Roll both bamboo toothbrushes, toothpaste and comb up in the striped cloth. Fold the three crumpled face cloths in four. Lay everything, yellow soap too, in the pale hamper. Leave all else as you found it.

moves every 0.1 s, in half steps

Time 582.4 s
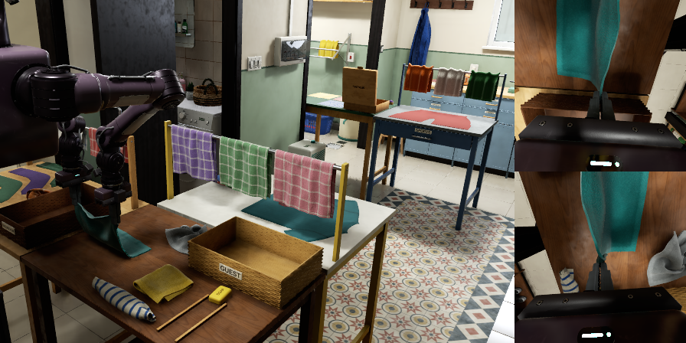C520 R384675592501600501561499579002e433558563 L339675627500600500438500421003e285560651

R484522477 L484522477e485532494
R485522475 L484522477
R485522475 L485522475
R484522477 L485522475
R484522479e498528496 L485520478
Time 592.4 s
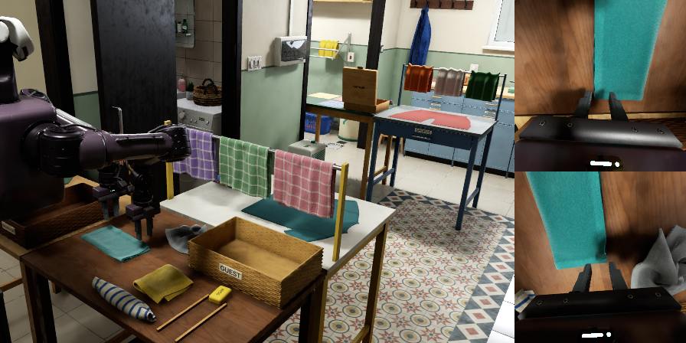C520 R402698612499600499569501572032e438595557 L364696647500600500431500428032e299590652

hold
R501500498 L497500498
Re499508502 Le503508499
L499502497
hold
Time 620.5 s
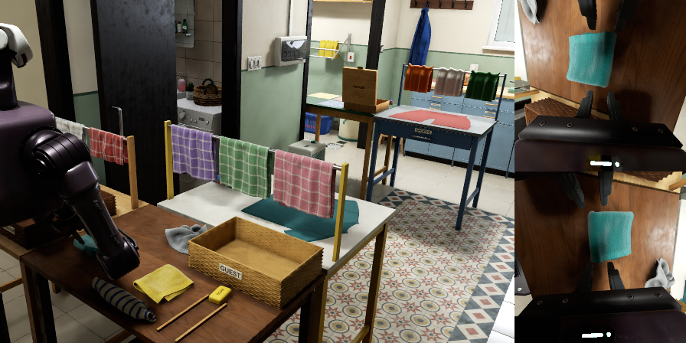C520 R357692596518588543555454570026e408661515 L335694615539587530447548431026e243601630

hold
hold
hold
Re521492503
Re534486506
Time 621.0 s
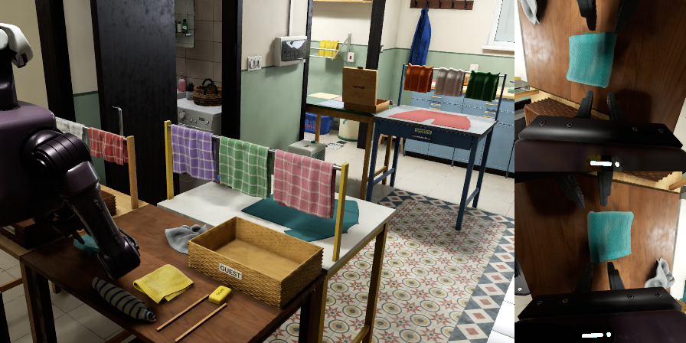C520 R357692597518588543555454570026e410660515 L335694615539587530447548431026e243601630

Re531486506
Re525488508
Re524488510
R499498497e522488510
Re521488512
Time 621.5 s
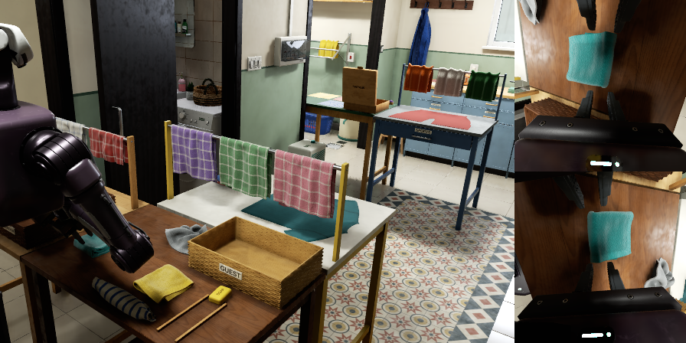C520 R357692597518588543555454570026e417657518 L335694615539587530447548431026e243601630

Re519488516
Re516488516
Re512488519
Re511490520
R507496500499500502500e502496508 L505496499502502501500
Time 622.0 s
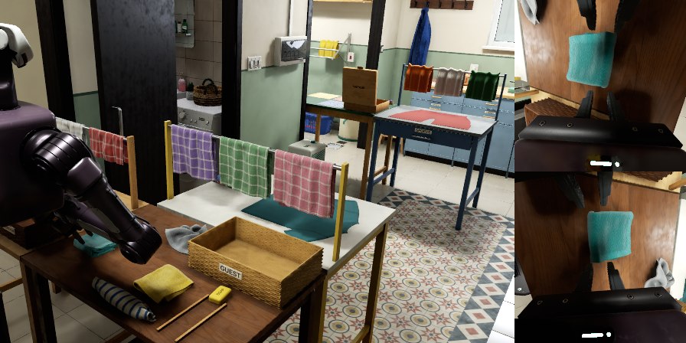C520 R357692597518588543555454570026e421653523 L335694615539587530447548431026e243601630

R533490507492502502500 L527488509505508499500
R555486516485502503500 L548482517508514498503
R564484517482502503500 L556478519510514499500e536508530
R566484518483504506500 L555478521510514499504
R566484518484504504500 L554478522510514499500
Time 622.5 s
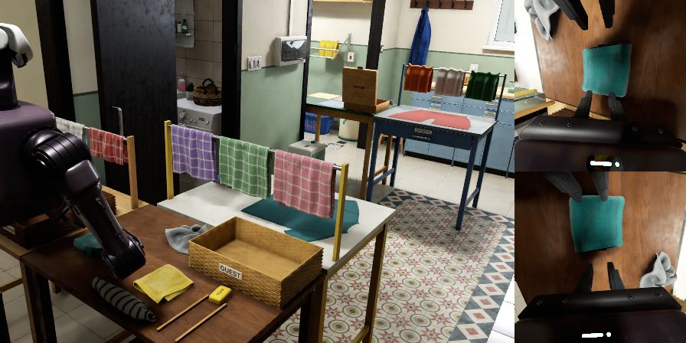C520 R371688601515594531558466574026e410660512 L347690620544584532440554441030e250603636

R564484517482502503500 L555478521510516499500
R564482517482502503500 L555478521510516499500
R564486514484502504500 L558482520508514498503
R564492505489500503500 L565496519506516494500
R568500495492500502500 L572508519504520493500
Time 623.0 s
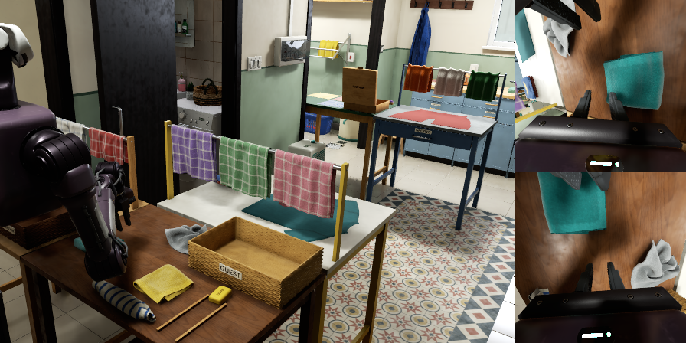C520 R389685605511598515560481578026e399663514 L363686626551580531434560455033e261606642

R570502492492500502500 L572512519504520493500e552508519
R569502494494498503500 L574512520504520493503e552508519
R568502495494498503500 L574512520503520495500
R568502495491498504500 L572512519503520495500
R569502494491498504500 L571512521504520493500
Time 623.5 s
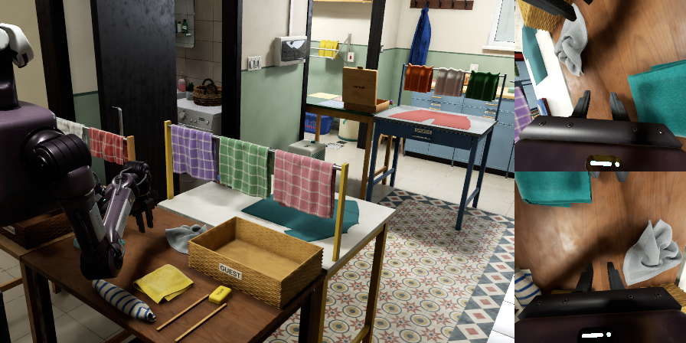C520 R408686604507599507559490580026e396664516 L384690632560576523430565470036e275609647

R569502494494498503500 L573512522504518493503
R569502494494498503500 L574510520504518493500
R569502494492498502500 L573510517504520493500
R568502495492498502500 L572512519504520493500e557506505
R559502495494500503500 L563510518503518495500
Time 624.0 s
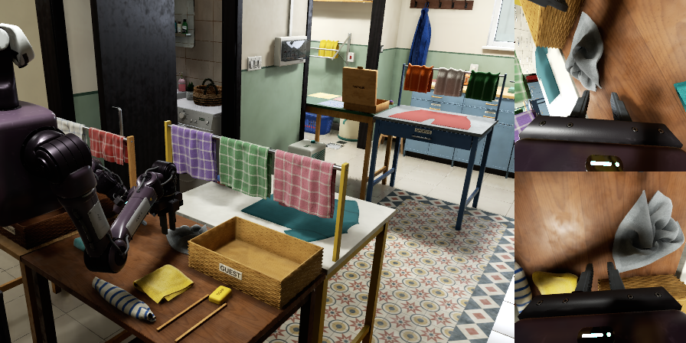C520 R427687603504600500558498582026e398662523 L404694639568572514430570486039e289612648

R533500496496500502500 L534502508
L507498500
hold
hold
hold
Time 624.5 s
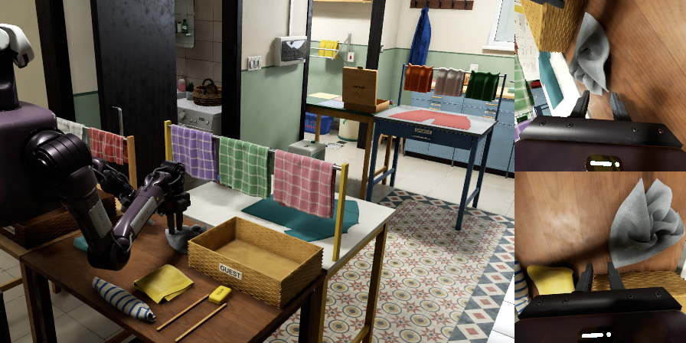C520 R431687603503600498558500582026e399662524 L409694640570571511430571489039e293613649

hold
R503500499 L500502500
R501500498
R498500499
hold
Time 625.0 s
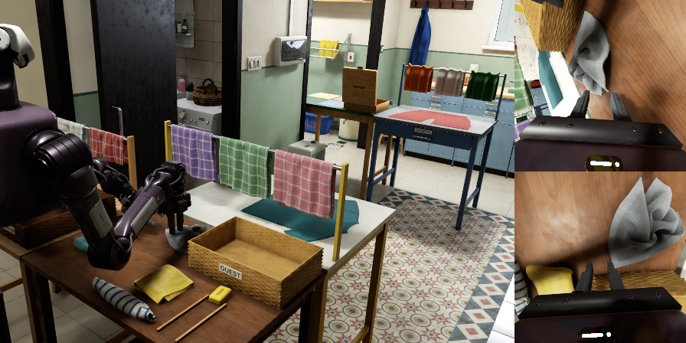C520 R432688603503600498558500582026e399662525 L409694640570571511430571489039e293613648

hold
R512508500 L505506499
R523516504500498500500 L513512501
R526520506 L516516500
R528518504499498497500 L516516500
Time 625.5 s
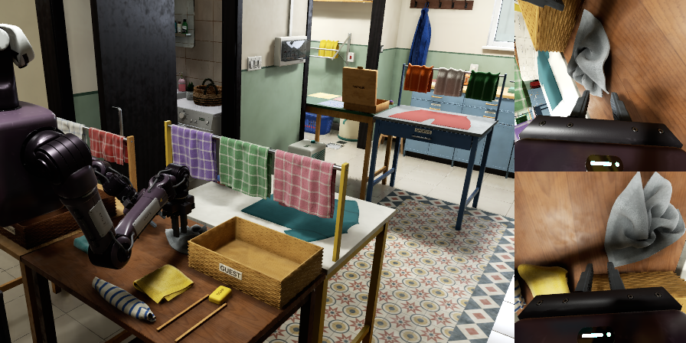C520 R436691604503600498557500582026e399661526 L411697641570571511430571489039e295614648

R526518503499498497500 L516514500
R526518503 L515512502
R525520505500496500500 L514514499
R525520505 L514514499
R523524504 L516514500
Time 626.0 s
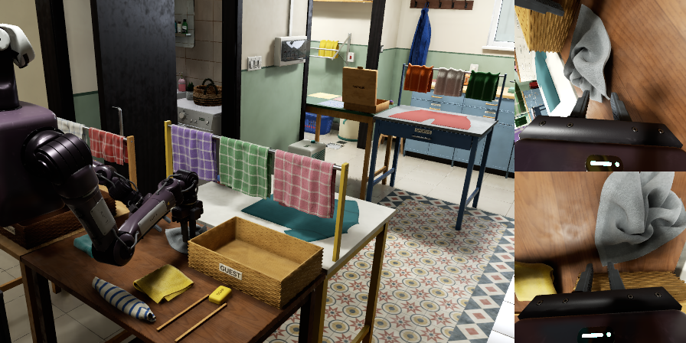C520 R443697606503600497555501583026e401660529 L416701641570571511430570489039e300617647

R520530502499500497500 L515514502
R517532503 L513514501
R515528502 L513512501
R509516501 L507506500
L501502498
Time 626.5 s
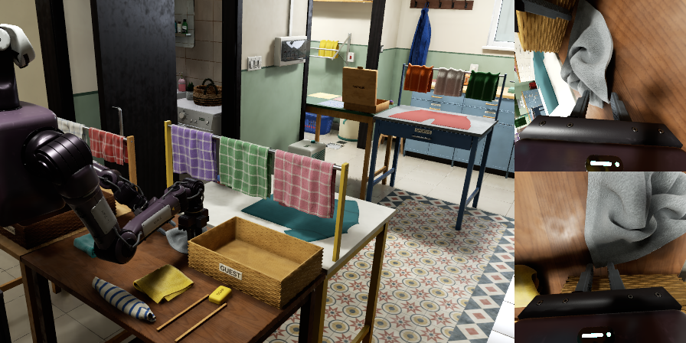C520 R447704607504600496555501584026e402660530 L420705642570571511430571489039e305620645

hold
hold
hold
hold
R499498497 L498496499
hold
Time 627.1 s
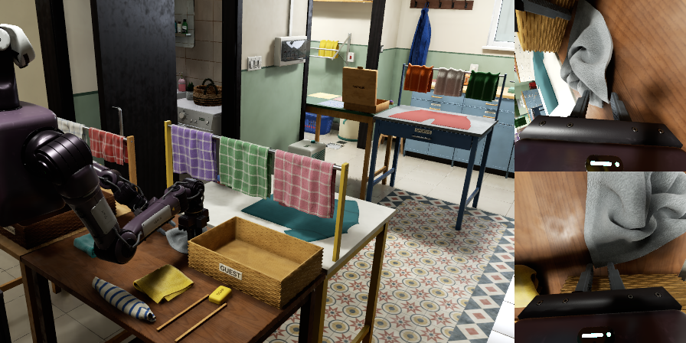C520 R447704607505600497555500583026e402660530 L420705642570571511430571489039e304620645

hold
hold
R499502497 L498500499501500498494
R498508499
R498510499
R498508499
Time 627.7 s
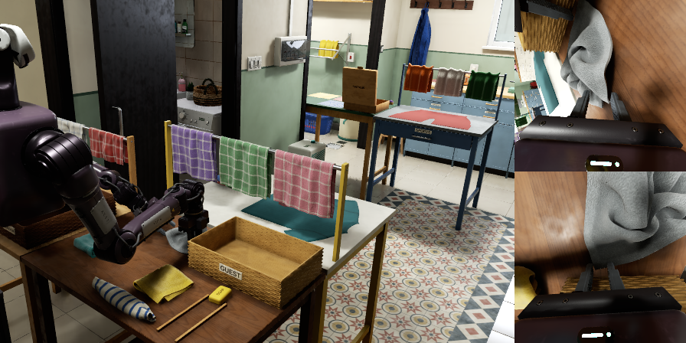C520 R447706607505600497555500583026e401660530 L419705642570570512430571489039e304620645

R499510497502500501500
R499510497
R498508499 L501500498
R498506499
R498504499 L499498497500502500494
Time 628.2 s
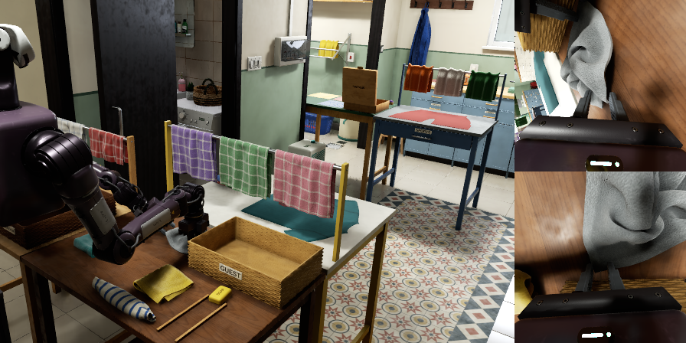C520 R447708607504600497555500583026e401660530 L420705642570570512430571489033e304620645

R498504499 L499498497
L498498499500500500494
hold
L499498497500500500494
hold
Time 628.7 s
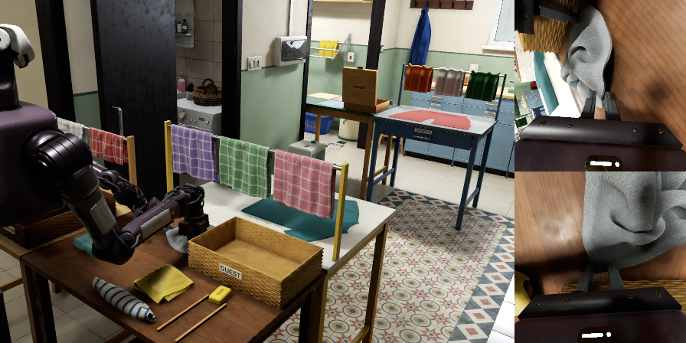C520 R447709607504600497555500583026e400660530 L420705642570570511430571489015e304620645

L498498499500500500494
hold
R499500497 L498498499500500500497
R501504498
R501506498 L501498498500500500497
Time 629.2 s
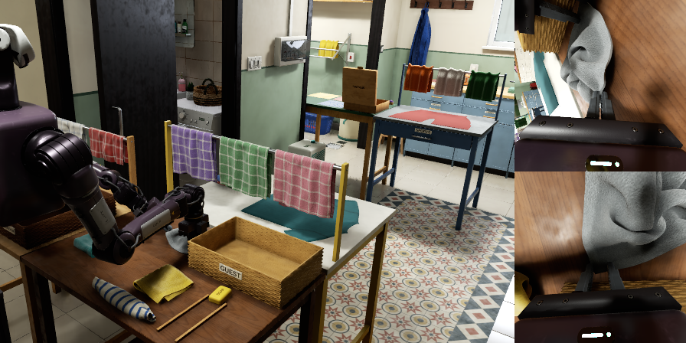C520 R447710607504600497555500583026e400660530 L420705642570571511430571489003e304620645

R499504497
R499504497
R499504497 L498500499500500500504
R499504497
hold
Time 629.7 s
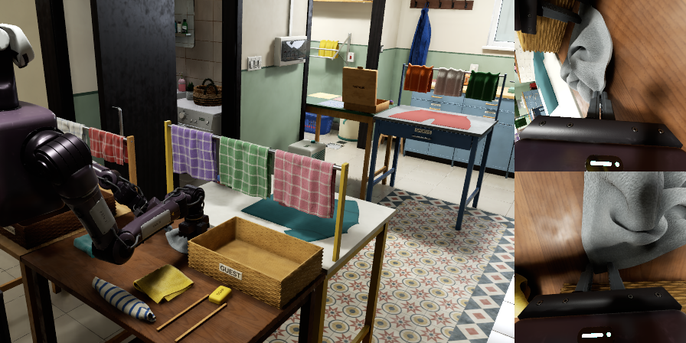C520 R448710607504600498555500583026e400660530 L420705642570571511430571489003e304620645

R499504497499500502496 L499498497
hold
hold
R499506497
hold
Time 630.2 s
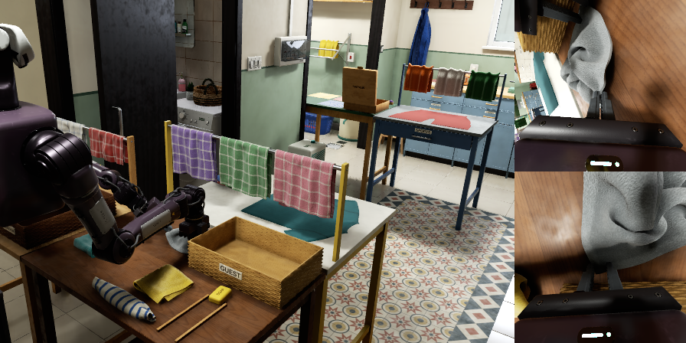C520 R448710608504600497555500583022e400660530 L420705642570571511430571489003e304620645

R498504496
R498504496498500499496
hold
hold
hold
R499504497500500500495
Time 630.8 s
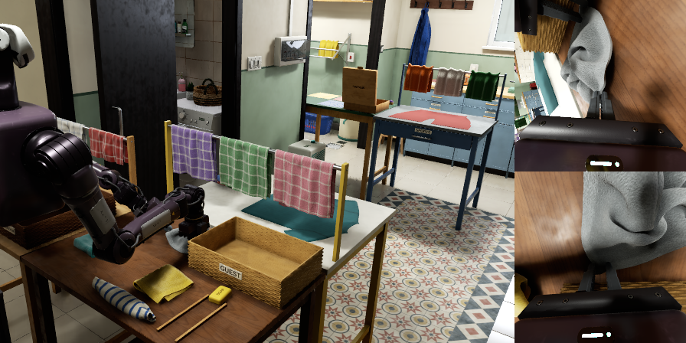C520 R448710608504600497555500583019e401660530 L420705642570571511430571489003e304620645

hold
R498506496
hold
R498504496499500502496
hold
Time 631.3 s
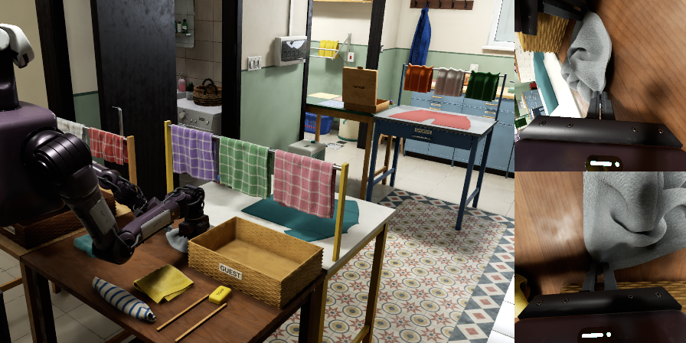C520 R448710608504600497555500583011e401660530 L420705642570571511430571489003e304620645

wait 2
R498506496500500500497
R499506497500500500506
hold
R498504496
R498504496500500500497
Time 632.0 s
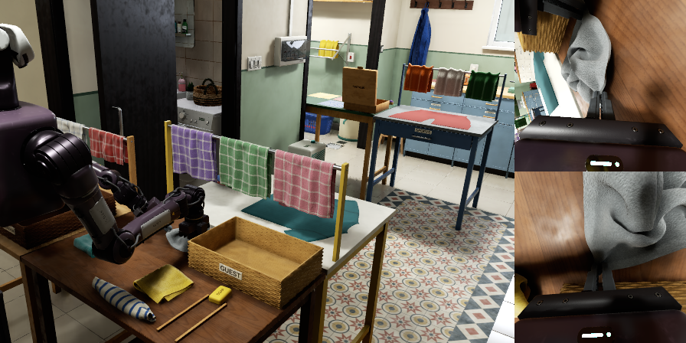C520 R448710608504600497555500583006e400660530 L420705642570571511430571489003e304620645

hold
hold
R499506497
R499506497497500501504
hold
